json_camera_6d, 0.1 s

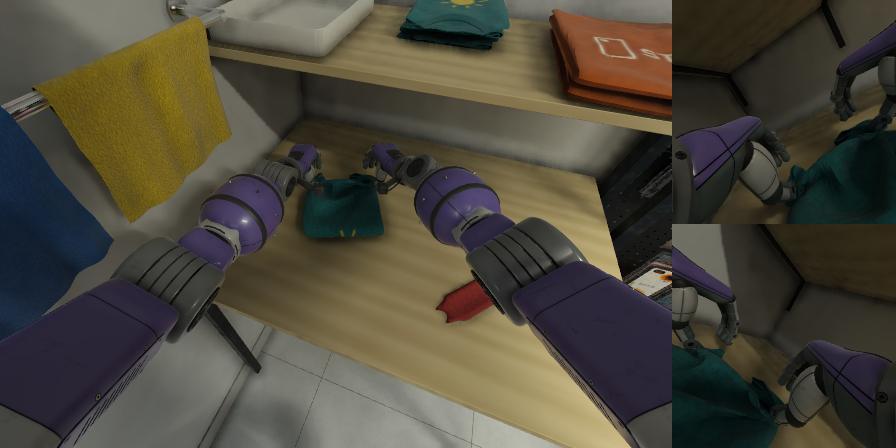R 92 -136 774, -25 27 93, -23 -95 22, 30, tips 15 24 125, 21 69 125, 4 69 126, -13 70 121. L -56 -134 771, 18 25 95, -14 96 -23, 31, tips 15 -23 124, 21 -69 125, 4 -70 126, -12 -70 122. Base. Head 0 50. Camera 1343, 0 -64 -77
{"right": {"position": [0.092, -0.136, 0.774], "rotation": [-0.941, 0.164, -0.297, -0.233, -0.948, 0.215], "gripper": 0.030, "thumb": [0.015, 0.024, 0.125], "index": [0.021, 0.069, 0.125], "middle": [0.004, 0.069, 0.126], "ring": [-0.013, 0.070, 0.121]}, "left": {"position": [-0.056, -0.134, 0.771], "rotation": [0.974, 0.093, -0.208, -0.140, 0.964, -0.227], "gripper": 0.031, "thumb": [0.015, -0.023, 0.124], "index": [0.021, -0.069, 0.125], "middle": [0.004, -0.070, 0.126], "ring": [-0.012, -0.070, 0.122]}, "base": [0.000, 0.000, 0.000], "head": [0.001, 0.872]}

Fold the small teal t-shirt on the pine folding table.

{"right": {"position": [0.092, -0.141, 0.774], "rotation": [-0.940, 0.169, -0.298, -0.229, -0.957, 0.180], "gripper": 0.030, "thumb": [0.015, 0.024, 0.125], "index": [0.021, 0.069, 0.125], "middle": [0.004, 0.069, 0.126], "ring": [-0.013, 0.070, 0.121]}, "left": {"position": [-0.057, -0.140, 0.772], "rotation": [0.974, 0.102, -0.203, -0.140, 0.973, -0.185], "gripper": 0.031, "thumb": [0.015, -0.024, 0.124], "index": [0.021, -0.069, 0.125], "middle": [0.004, -0.070, 0.126], "ring": [-0.012, -0.069, 0.122]}, "base": [0.000, 0.000, 0.000], "head": [0.003, 0.871]}
